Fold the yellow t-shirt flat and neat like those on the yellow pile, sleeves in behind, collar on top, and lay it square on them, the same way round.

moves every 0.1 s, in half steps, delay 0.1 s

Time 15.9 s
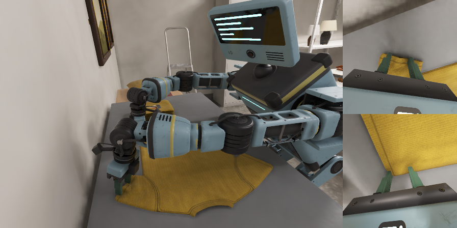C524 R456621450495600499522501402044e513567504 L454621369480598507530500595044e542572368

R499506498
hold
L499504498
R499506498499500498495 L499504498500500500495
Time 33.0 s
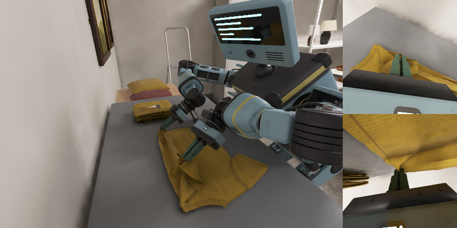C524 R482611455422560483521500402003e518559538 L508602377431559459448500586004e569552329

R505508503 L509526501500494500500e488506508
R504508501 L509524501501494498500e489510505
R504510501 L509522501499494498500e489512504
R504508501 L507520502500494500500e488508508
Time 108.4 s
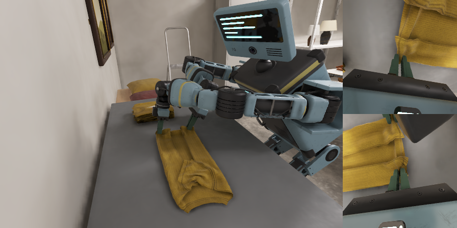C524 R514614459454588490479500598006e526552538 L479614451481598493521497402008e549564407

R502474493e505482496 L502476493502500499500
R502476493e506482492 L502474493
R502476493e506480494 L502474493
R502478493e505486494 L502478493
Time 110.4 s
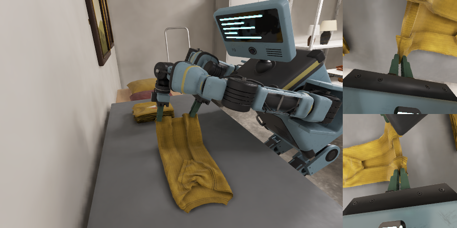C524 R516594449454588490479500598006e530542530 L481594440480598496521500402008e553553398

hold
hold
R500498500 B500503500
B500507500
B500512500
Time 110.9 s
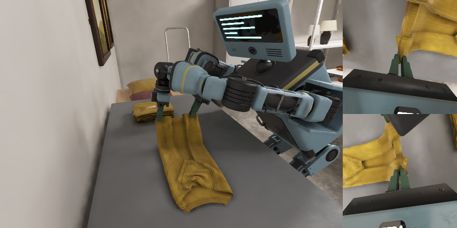C524 R517594448454588490479500598006e530542529 L481594439480598495521500402008e553553397

B500517500
B499521500
B499525500
B499528500
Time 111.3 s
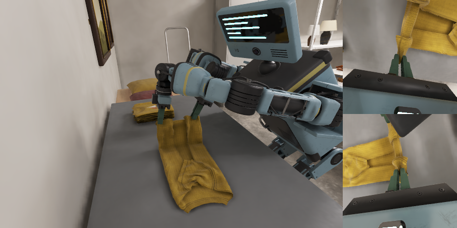C524 R519593439454588490479500598006e532542520 L483594430480598496521500402008e555553388

B500532500
B500534500
B499536500
B499537500
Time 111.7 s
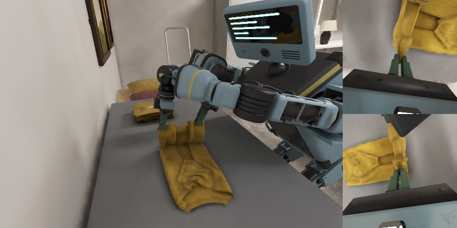C524 R522594425454588490479500598006e536542506 L486594416480598496521500402008e558553374

R502500499 B499537500
B499537500
B500536500
B500535500
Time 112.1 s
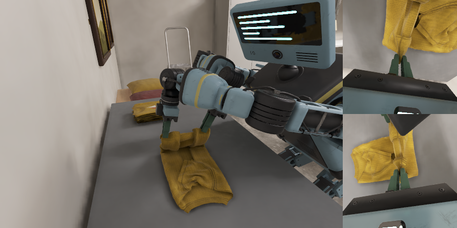C524 R526594409454588490479500598006e539542490 L490594400480598496521500402008e562553359

B499533500
B499530500
R501500502499500498500 B500527500
B500523500
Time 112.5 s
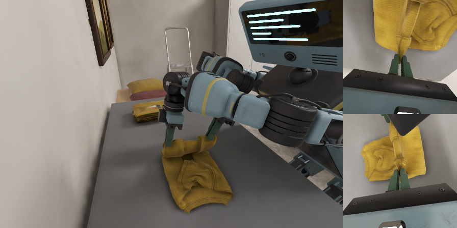C524 R529594396454588490479500598006e542542477 L493594387480598496521500402008e565553346

B500520500
B499515500
B499510500
hold
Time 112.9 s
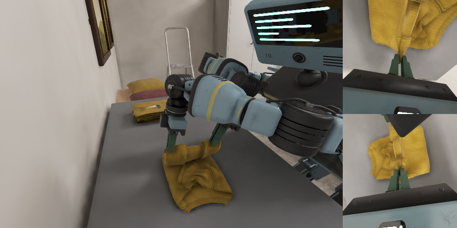C524 R530594389454588490479500598006e544542471 L495594380480598496521500402008e566553339

hold
B500500500
hold
hold
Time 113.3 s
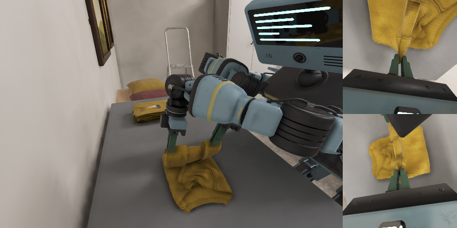C524 R530594389454588490479500598006e544542471 L494594381480598496521500402008e566553339

hold
hold
hold
hold
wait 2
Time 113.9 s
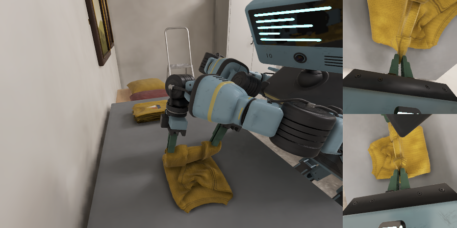C524 R530594389454588490479500598006e544542470 L495594380480598496521500402008e566553339

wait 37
R501506491502500499500 L501506491502500501500
R503510482504500501500 L502510480504500501500
R503512476504500501500 L503514476504500501500
R504514478504500501500 L504514478504500501500
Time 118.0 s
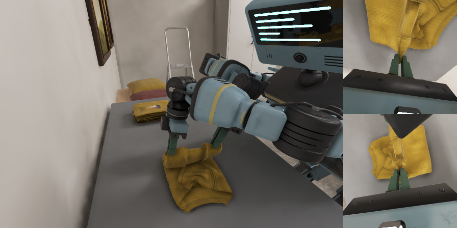C524 R531596386454589492479498598006e544542466 L495596377479598498521503402008e567555334

R502514480504500501500 L504514480504500501500
R502514480504500499500 L502512480504500501500
R502514480504500499500 L502512480504500501500
R503514482504500501500 L502514480504500501500
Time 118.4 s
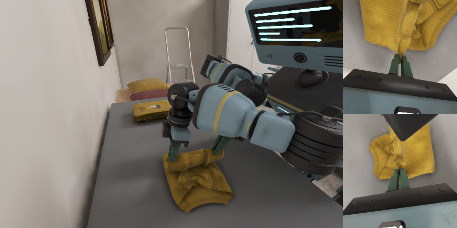C524 R531598382454589495478495597006e544544460 L496599373479598501521505402008e568557328

R503514482504500501500 L503516482505500503500
R504514484504502501500 L503516482505500503500
R502516485506502500500 L502516485504500501500
R502516487506500500500 L502516485506500500500
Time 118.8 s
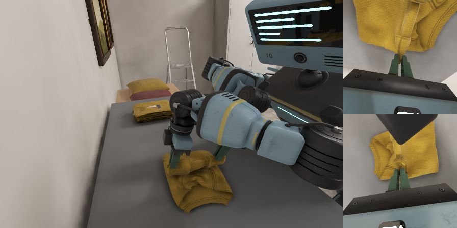C524 R531602378454589499479491597006e545545454 L496602369478597504521509403008e570560322

R502518487504500501500 L502516487506500500500
R504516486504500501500 L504516486504500501500
R502516487506500500500 L504516486504500501500
R502518487506500500500 L502518487507500502500
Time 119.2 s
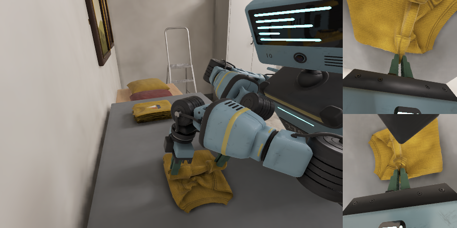C524 R532605376454589502479487597006e546547449 L497606366477597508521513403008e571562318

R502520487504500501500 L501520489e509510481
R503518489504500501500 L502518487504500501500e507504483
R501518491506500500500 L503516489506500500500
R501520489506500500500 L503518489506500500500
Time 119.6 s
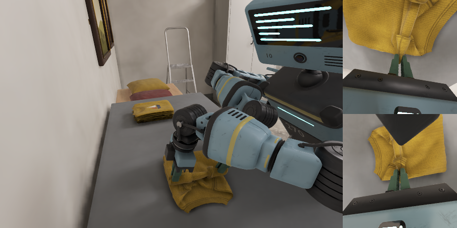C524 R532609373454588506479483596006e547549445 L498610363476596512521517404008e573565313

R503520489504500501500 L501520491505500503500
R502518493504502501500 L501520491505500503500
R501510496
hold
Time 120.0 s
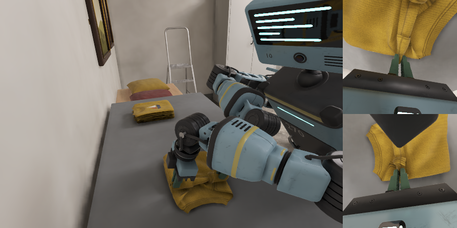C524 R533613371453588509479480596006e548551441 L498613362475596515521521404008e574567310

R500500500 L500500500
hold
hold
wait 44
R501502496 L499502498
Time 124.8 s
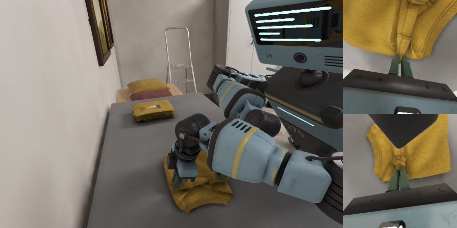C524 R533613371453588509479480596006e548551441 L498613362475596515521521404008e574567310

R502502493500500500510e500508494 L501502496499500498505
R503500495498500499504e496510501 L501500496496500499500
R501496498493500498508 L501498498493500498507
R500496500491500499500 L500496500491500499500
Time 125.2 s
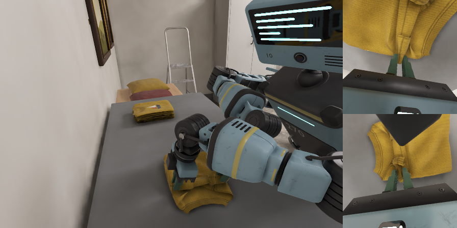C524 R533613370454589507479482596016e548552441 L498614361476596513521518404020e574567311

R498494501491500499514 L499494502491500499510
R498494501489500499500 L501496502489500499500
R498496501489500497512 L500498500489500497510
R499498502489500497500 L501498502489500497500
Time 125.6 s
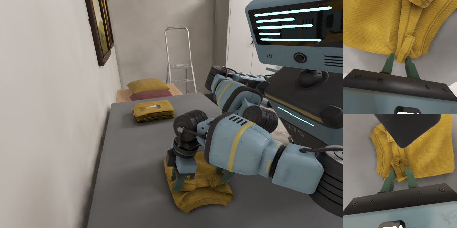C524 R533612370455589500479490597040e546552445 L498613361477597505521510403040e572565314

R497498503489500499510 L501498504489500497510
R497496503487500500500 L503498503489500497500
R497496503487500500510 L504498505489500497510
R495498504489500497500 L502498506489500499500
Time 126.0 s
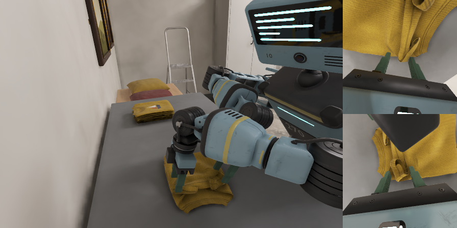C524 R532611371456589492479499598060e544553450 L499612362480598497521502402060e571563318

R495500504491500497500 L502498506489500499500
R497500503494500500500
L501500502498500499500
hold
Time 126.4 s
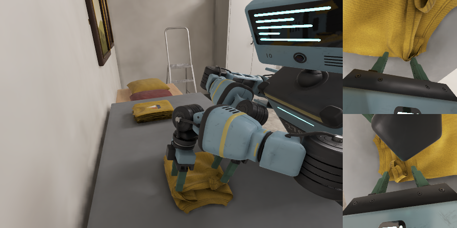C524 R532611372456589487479504598060e543554453 L499612363480598492521497402060e570562320

hold
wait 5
R500502500498500499500 L504506499498500501500
R499506498496500499500 L506510498496500499500
R499508498496500499500 L506510498496500499500
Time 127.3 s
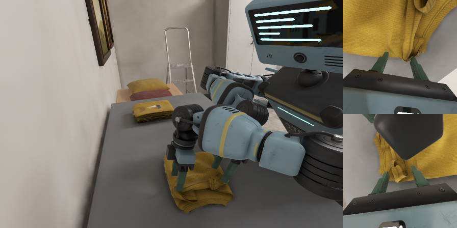C524 R531611371457589486479505598060e542554454 L499613363480598491521496402060e570562320

R501508498496500499500 L505510496496500499500
R501506498496500499500 L505510494496500499500
R501504498496500499500 L505508494496500499500
R501504498495500497500 L505504494496500499500
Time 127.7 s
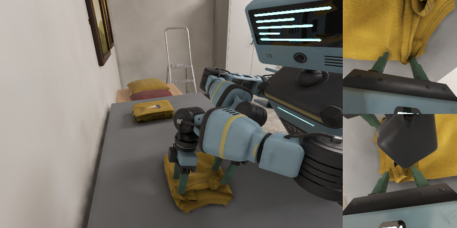C524 R532613371457589484479508597060e542555455 L501615362481597488521492403060e570563320

R503502495495500497497 L505502494496500499497
R502500493496500499500 L502500493496498499500
R501500491496500499500 L501500489495498497497
R503500489496500499500 L503500489495500497500
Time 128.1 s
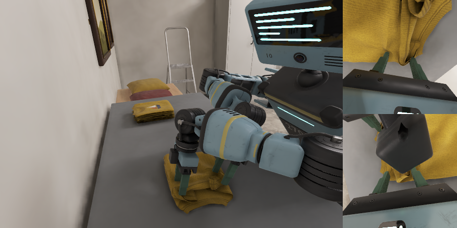C524 R532613369458589480479512597057e541556455 L501615360482597484521488403055e570563320

R502500487496500499500 L502500487496500499500
R504500484496500499500 L504500484496500499500
R505500482496500499496 L503500482496500499500
R505500482496500499500 L503500482496500499500
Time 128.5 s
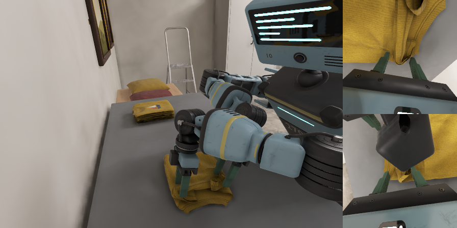C524 R533613367459588477479515597057e542557454 L502615358483597481521485403055e570562319

R505500482496500499500 L503498482496500499497e505488494
R505500482496500499500 L504498484494500500500e505492494
R505500482496500499497 L504498484496500499496e503496495
R504500484496500499500 L504502484496500499500
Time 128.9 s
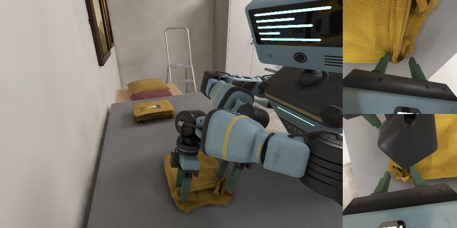C524 R534613363459588475479518596050e542558451 L503615354483596478521481404050e571561318

R502498485496500499500 L502500485
R502502487 L504502486498500499500
R502500485498500499500 L504500486498500499500
R504502484498500499500 L502500487498500499500
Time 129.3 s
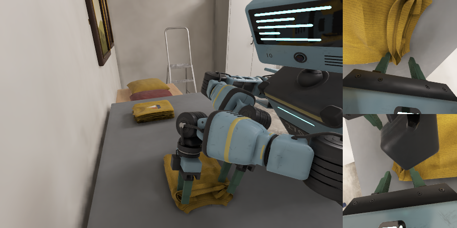C524 R534613359460587472479521596050e543559449 L504615350484596476521479404050e572561316

R504502486496500499496 L502502487498500499496
R502502487 L502502487498500499500
R502502487 L504502486496500499497
R504502486498500499500 L504500484
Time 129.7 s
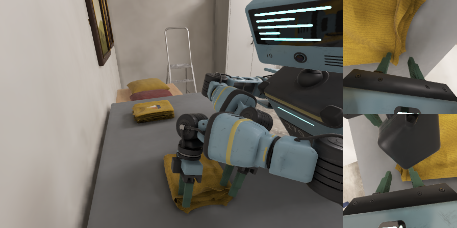C524 R535614356460587471480523595046e543560447 L504616348485595474521477405044e573561315

R505504488 L502500487498500501500
R502502493498500501500 L501502491
hold
L500500500
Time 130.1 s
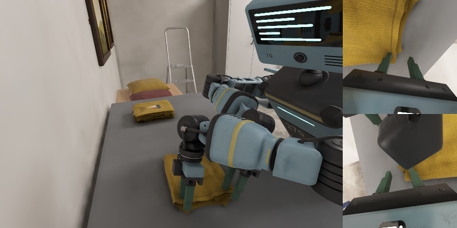C524 R535614354460586469480524595046e544561446 L505616345484595473521476405044e573561314

hold
hold
hold
R502488499 L498484501501500498500
R506476498502498499500 L499470502
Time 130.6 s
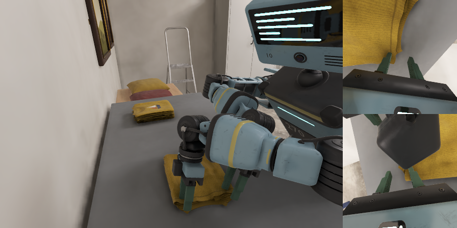C524 R535613354460586469479524595046e544560446 L504615345485595473521476405044e573561314

R508470498504498499500 L499464504504500499500
R506474500504500499500 L499468504504498499500
R504478501504500499500 L497474505503498497500
R502484501504500499500 L499482509503500497500
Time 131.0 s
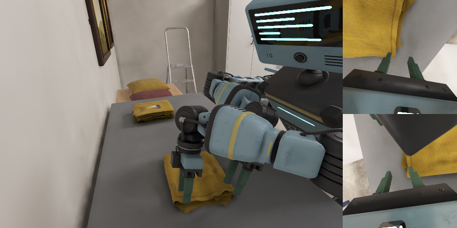C524 R537608354461588471479522595046e545557445 L504608347487596475521478405044e573558316

R501488504504500499500 L497486511503500497500
R500490506504500499500 L498490513503500497500
R496492514503500497500 L497494518503500497500
R496494520503500497500 L496494522504498499500e495494516
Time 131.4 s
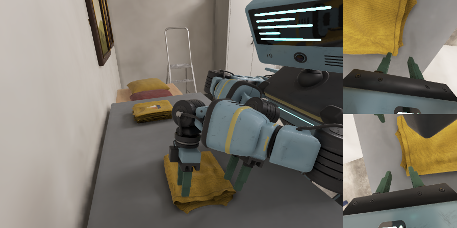C524 R537605356463589474479519596046e545556446 L503605350489597478521481404044e572557318

R494494527503498497500e496488520 L494496529506498498500e490492522
R493494531506498498500 L493494533
R493494538506500498500 L491494538503500497500
R490498543503500497500 L492498542503500497500
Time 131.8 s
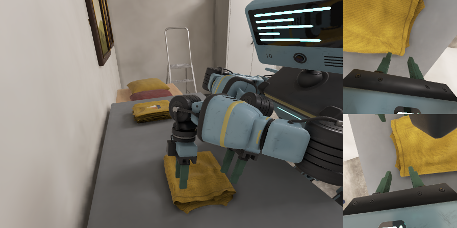C524 R535604364464591477479516596046e543554451 L502604358491598481521483404044e570556324

R489496547503500497500 L491498547503500497500
R489498552503500497500 L490498551505500496500
R486498557504500499500 L489498554
R485498561506500498500 L488498556504500499500
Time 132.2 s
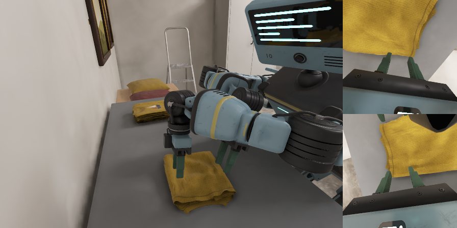C524 R532604375466592479479514597046e541553461 L499603369493598484521486403044e566557334

R484498563505498496500 L487500560504500499500
R485500561503498497500 L488500558503498497500
R489502541 L493500538
L498500513
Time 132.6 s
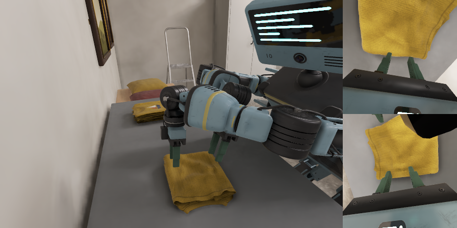C524 R530604386468593480478513597046e539554472 L497603379495599485521487403044e564558345

hold
hold
hold
B500496500
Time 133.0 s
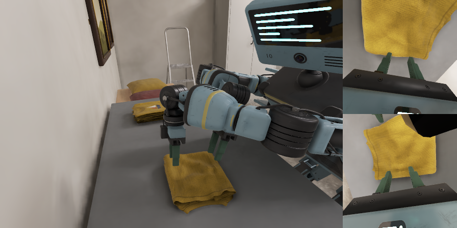C524 R530604386468593481479513597046e539554472 L497603378494599486521487403044e564558345

B500488500
B501480500
B501474500
B501470500
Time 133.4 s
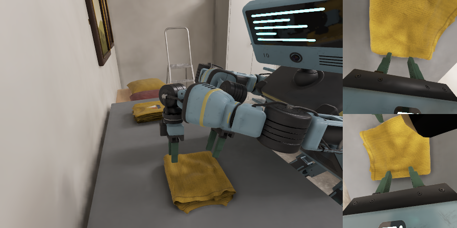C524 R528604393468593481479513597046e538554479 L495603386494599486521487403044e562558353

B501469500
B501470499
B501474499
B501479500
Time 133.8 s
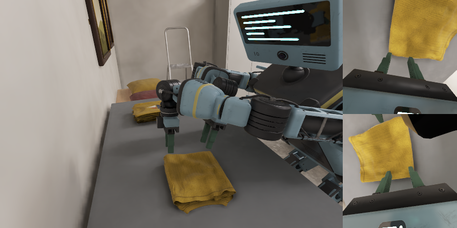C524 R525604406468593481479513597046e535554492 L492603399494599485521487403044e559558365

B501486500
hold
hold
hold
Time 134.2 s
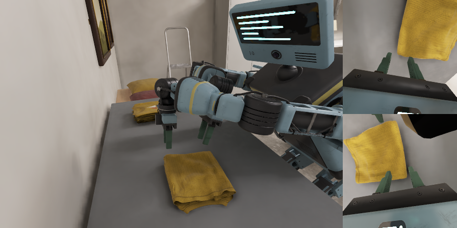C524 R524604409468593481479513597046e534554496 L491603402494599485521487403044e558558369

hold
hold
hold
hold
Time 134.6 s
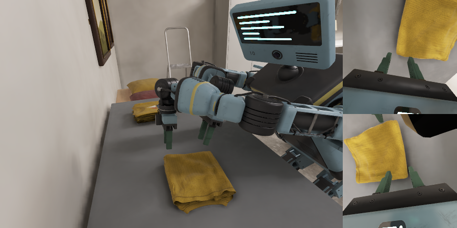C524 R524604409468593481479513597046e534554495 L491603402494599486521487403044e558558369

R500504500 L500504500
R501510502 L502510499
R499514502 L502514499
R498516501 L502516499
R498518501502500499500 L502518499502500499500
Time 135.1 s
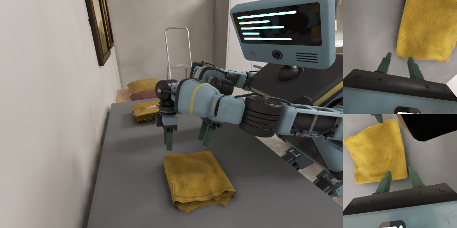C524 R524606409467593481479513597046e533555496 L492606402494599486521487403044e558560368

R501518502 L502520499
R501518502 L502520499502500501500
R499520502501500502500 L502522501
R499520502 L502520501
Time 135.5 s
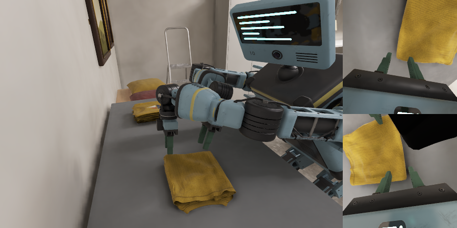C524 R524610410468593482479512597046e533557496 L492610402494599487521489403044e558562365

R499520502502500499500 L504522499502500499500
R499520502 L504520499
R498520501 L502520499
R498518501501500502500 L501518502
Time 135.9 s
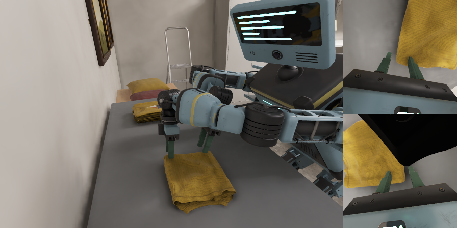C524 R524614410467593483479511597046e532560496 L493614402494599488521489403044e558565364

R499516502 L502516499
R501514502 L502514499502500501500
R501510502502500499500 L502512499
R500506500
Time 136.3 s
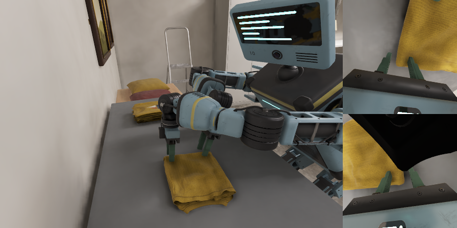C524 R524617410467593483479510597046e532561495 L493618402493599489521490403044e558566362

L500502500
hold
hold
R500506500 L500506500
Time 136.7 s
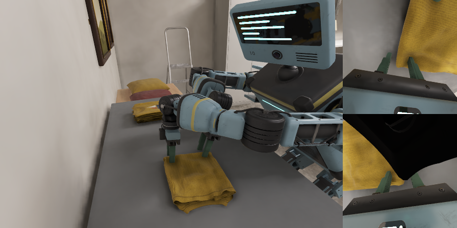C524 R524618410467593484479510597046e532561495 L493618402493599489521491403044e558567362

R500512500 L500512500
R500510500 L500510500
R500504500 L500504500
hold
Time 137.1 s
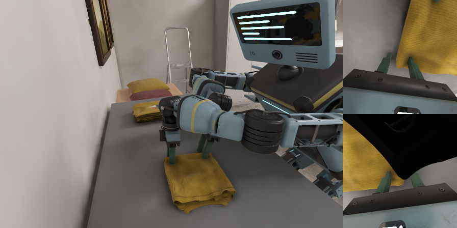C524 R524620410467593484479510597046e532562495 L493620402493599489521490403044e558567362

hold
hold
hold
R500502500 L500504500
R500504500 L500506500
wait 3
